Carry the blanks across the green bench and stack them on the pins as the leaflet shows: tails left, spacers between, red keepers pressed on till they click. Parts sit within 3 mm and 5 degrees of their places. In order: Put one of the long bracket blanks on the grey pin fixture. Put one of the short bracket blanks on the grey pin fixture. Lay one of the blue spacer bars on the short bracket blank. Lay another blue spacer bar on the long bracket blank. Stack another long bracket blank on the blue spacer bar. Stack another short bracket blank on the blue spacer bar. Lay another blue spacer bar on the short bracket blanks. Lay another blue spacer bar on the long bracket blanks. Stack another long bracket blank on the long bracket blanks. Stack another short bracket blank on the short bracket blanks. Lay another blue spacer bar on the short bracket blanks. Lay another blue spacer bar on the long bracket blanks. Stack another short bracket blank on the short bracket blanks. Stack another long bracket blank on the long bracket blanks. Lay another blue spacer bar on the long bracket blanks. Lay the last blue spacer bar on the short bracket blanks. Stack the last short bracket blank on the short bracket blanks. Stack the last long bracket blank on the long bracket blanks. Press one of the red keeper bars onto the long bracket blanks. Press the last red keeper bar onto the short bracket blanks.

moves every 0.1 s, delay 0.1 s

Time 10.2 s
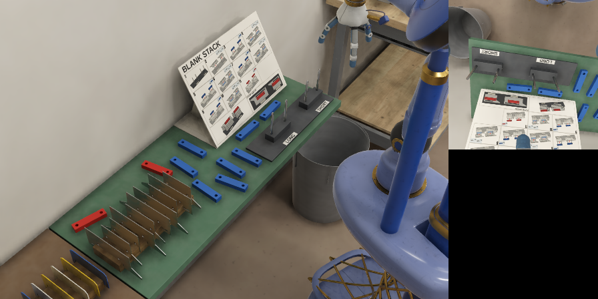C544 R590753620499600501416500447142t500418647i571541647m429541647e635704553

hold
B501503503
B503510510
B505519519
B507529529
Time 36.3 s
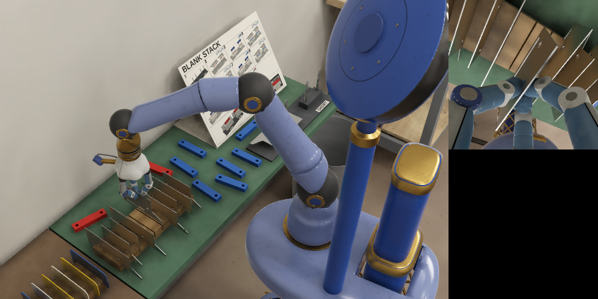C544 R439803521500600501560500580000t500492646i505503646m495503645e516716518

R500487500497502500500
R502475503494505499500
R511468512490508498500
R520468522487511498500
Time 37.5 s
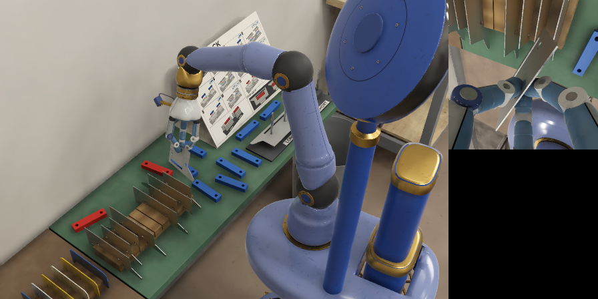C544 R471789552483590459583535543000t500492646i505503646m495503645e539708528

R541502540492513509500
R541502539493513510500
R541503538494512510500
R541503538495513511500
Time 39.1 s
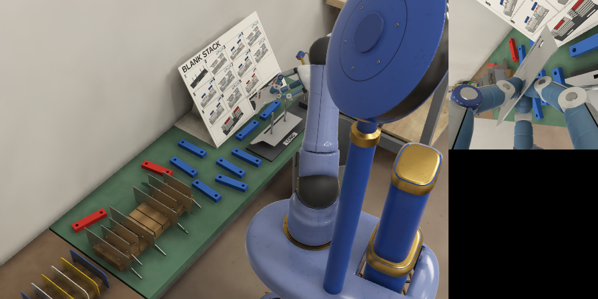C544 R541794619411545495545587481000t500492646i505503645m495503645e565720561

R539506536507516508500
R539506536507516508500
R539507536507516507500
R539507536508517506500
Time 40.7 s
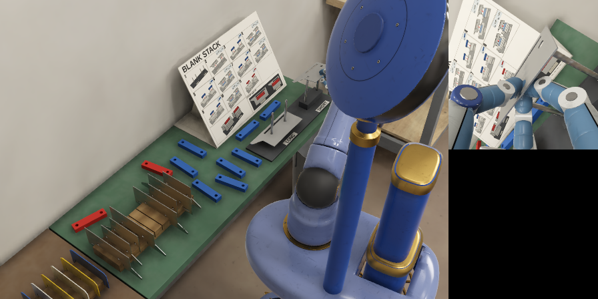C544 R582808659421516559514599492000t500492646i505503645m495503645e590745577

R499506501500495502500
R499508501500496502500
R499509500500498501500
R500512500
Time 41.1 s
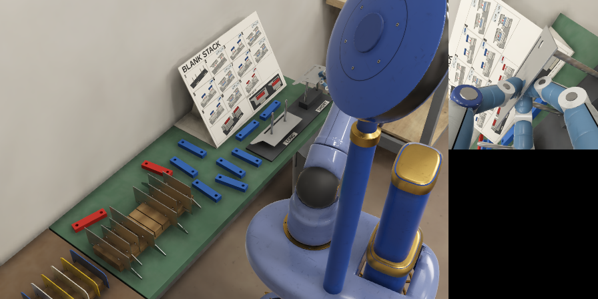C544 R582811659418515555512599492000t500492646i505503645m495503645e592749579

R500516500
R500524500
R500532500
R500535500
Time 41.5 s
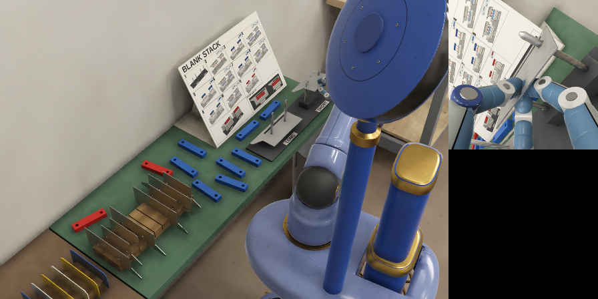C544 R582822659417514555512599492000t500492646i505503645m495503645e594758582

R499532499
R499525499e501520507
R500517500
R500508500
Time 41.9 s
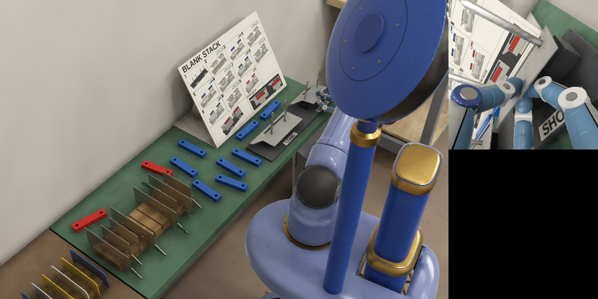C544 R582834659417514555512599492000t500492646i505503645m495503645e595766585

R500501500500500500500
hold
hold
R500501500t500514492i482489487m518490487
Rt500499500i499500500m501500500
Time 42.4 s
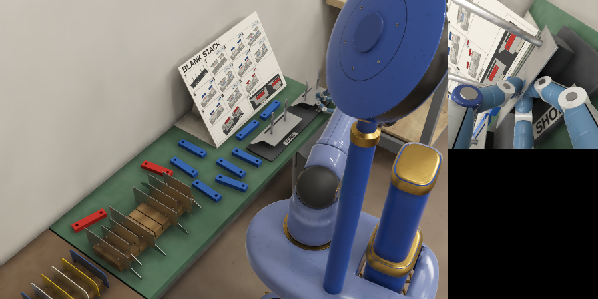C544 R582834659417514555512599492000t500492646i505503645m495503645e595767585

Ri501500500m499500500
R500500499t500499500i501501500m499500500
Rt500499499i501500499m499500499
Rt500498499i501501499m499501499
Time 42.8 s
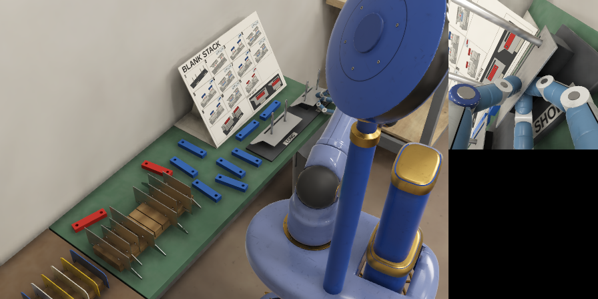C544 R582834659417514555512599492002t500489646i507505647m493505646e596767585

Rt500494500i506503500m494503500
Rt500494500i506503500
Rt500496501i506503501m494503501
Rt500500501
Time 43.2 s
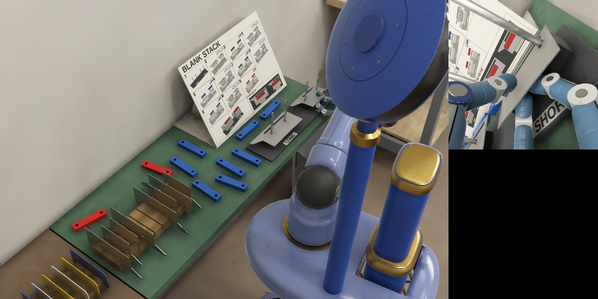C544 R582834659417514555512599492013t500483646i512507646m488507646e596767585

hold
Ri501500500m499500500
R501500499
R508500494
R516497488500499499500t500497500i502501500m498500500
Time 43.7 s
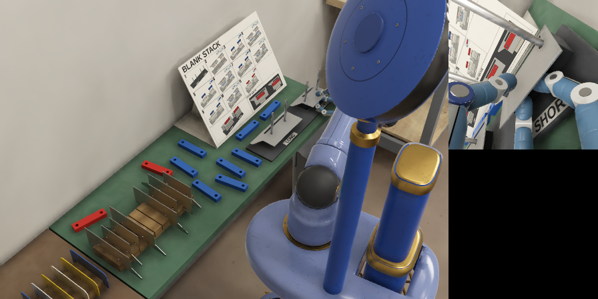C544 R582834659417514555512599492017t500484647i514509647m486509647e596767585

R517481488499496496500t500492500i507503500m493503500
R513465490499492492500t500487500i511506500m489506500
R506455493499488489500t500486500i513507500m487507500
R498451495498487487500i509505500
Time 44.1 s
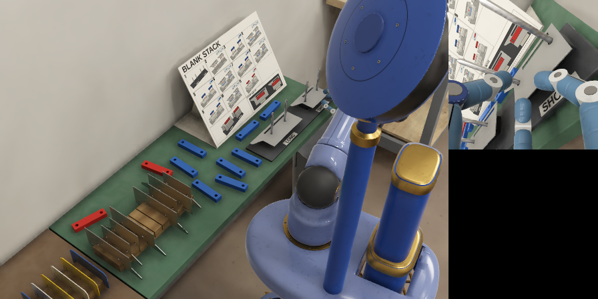C544 R589827654416520550519598493030t500477647i520511647m480511647e597761582

R486453492498487487500m495503500
R475458488499486486500
R466469484499486486500
R458479481499487486500e461466490
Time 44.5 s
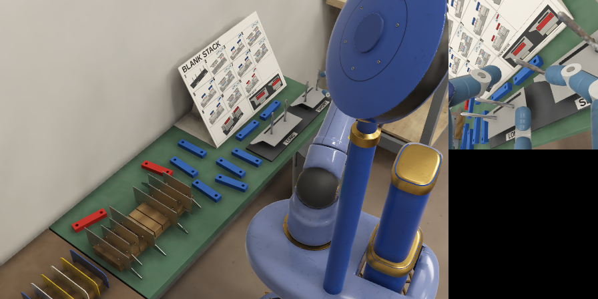C544 R583808650414538533539592496049t500467647i528516647m472516647e588745578

R454486480499487486500
R453489479500487486500
R454491478500487486500
R453492477500487485500
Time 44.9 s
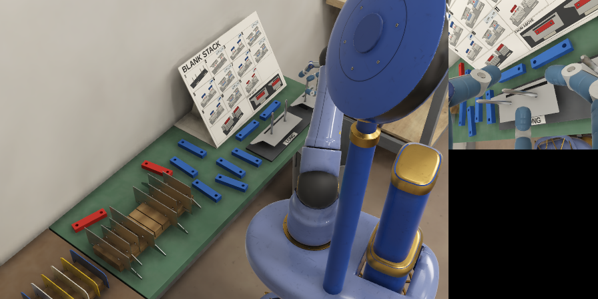C544 R565802641419556517557582505050t500467647i528516647m472516647e572731572

R453493476501486485500
R454494475501487485500
R455494475501487485500
R455495474502487486500
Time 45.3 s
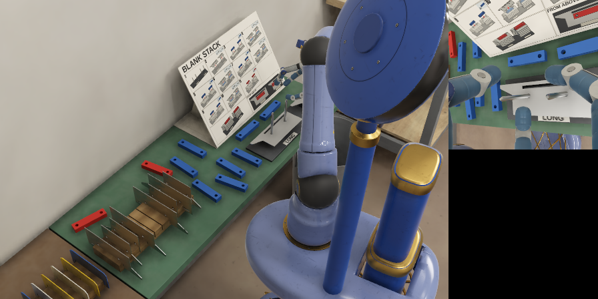C544 R545799630431572504572567518050t500467647i528516647m471516647e558720560

R456497472502487486500
R457499470502488486500
R459501469503488486500
R461503467504487486500
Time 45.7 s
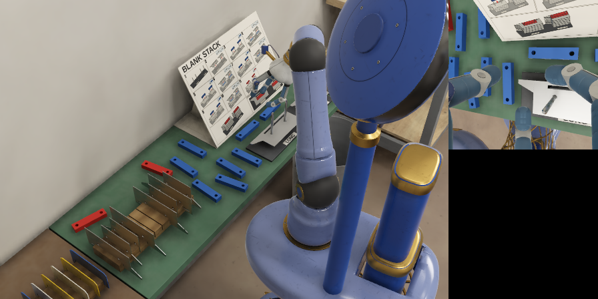C544 R526799617448585496579550534050t500467647i528516647m472516647e549712547

R464507464504487486500
R468511461504488486500
R475516460504488487500
R481522460504487487500
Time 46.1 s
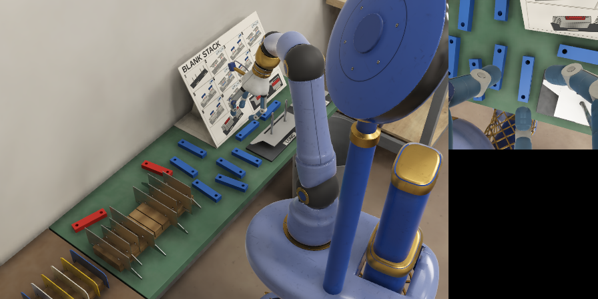C544 R511802602468594494580531552050t500467647i528516647m472516647e546708534

R486530463504487487500
R490537469504487487500
R494541479504487488500
R496540488505488490500
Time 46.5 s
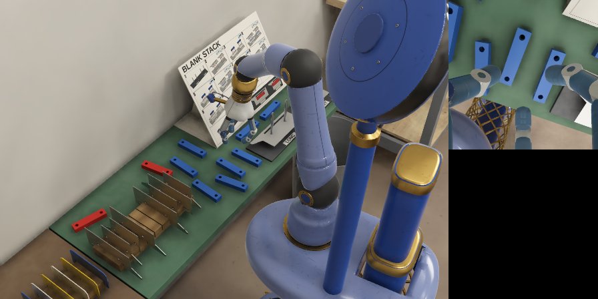C544 R505815586488599496572512568050t500467647i528516647m472516647e543708529

R498531495504492493500
R499520498502495495500
R501510499
hold
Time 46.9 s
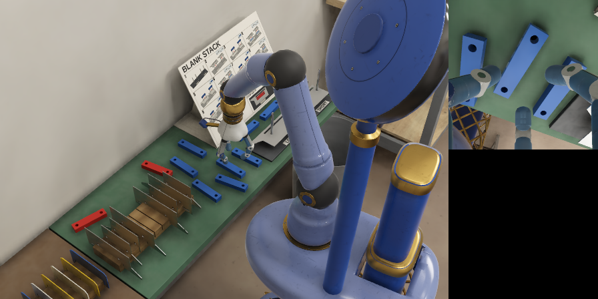C544 R505829583500600501564500577050t500467647i528516647m472516647e535711533

hold
hold
R499506501
R499513501500499500500
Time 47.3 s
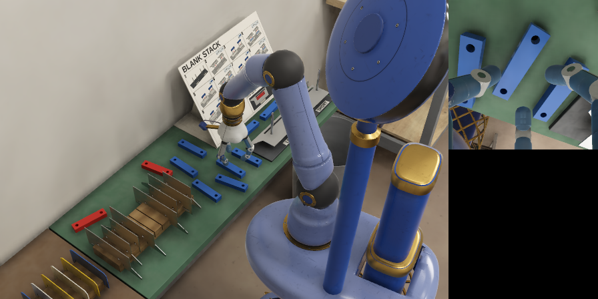C544 R505830583500600501563499577050t500467647i528516647m472516647e534711533

R499517501
R500517500t500504500i497499500m503498500
R500515500501500501500t500506500i496498500m505497500
R501512500t500506500i496498500
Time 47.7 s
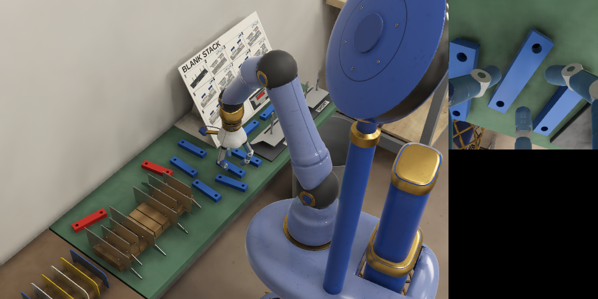C544 R504837583500600501563499578047t500469647i527516647m473516647e530714537

R501507499t500506500i496497500m505497500
Rt500506500i496497500m505497500
R500500500t500506500i496497500m505497500
Rt500500499i495497500m501500500
